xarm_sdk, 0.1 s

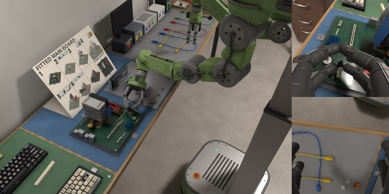R 479 -237 159, 0 0 -100, -34 94 0, 126, tips 18 -74 147, 18 74 147, -18 74 147, -18 -74 147. L 451 355 62, -29 82 -49, 90 41 14, 0, tips 18 4 146, 18 -8 146, -18 -12 147, -18 13 147. Base. Camera -148 957 930, 46 -56 -69, -78 -63 -2
right.set_servo_cartesian([478.9, -237.0, 159.4, -180.0, -0.2, -159.9])
right.set_gripper_position(850)
right.move_thumb(18.4, -73.8, 146.7)
right.move_index(18.4, 73.6, 146.7)
right.move_middle(-18.4, 73.6, 146.7)
right.move_ring(-18.4, -73.6, 146.7)
left.set_servo_cartesian([451.1, 355.1, 61.7, 164.4, -59.2, 127.7])
left.set_gripper_position(0)
left.move_thumb(18.5, 4.4, 146.4)
left.move_index(18.4, -8.1, 146.2)
left.move_middle(-18.4, -11.6, 147.1)
left.move_ring(-18.4, 12.8, 146.5)
base.move(0.0, 0.0, 0.0)

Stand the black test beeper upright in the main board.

right.set_servo_cartesian([478.6, -236.9, 159.5, -179.9, -0.2, -159.9])
left.set_servo_cartesian([446.5, 357.4, 62.5, 165.7, -47.9, 131.9])
left.move_thumb(18.5, 1.1, 145.3)
left.move_index(18.4, -3.6, 144.3)
left.move_middle(-18.4, -4.5, 144.4)
left.move_ring(-18.4, 6.6, 144.2)
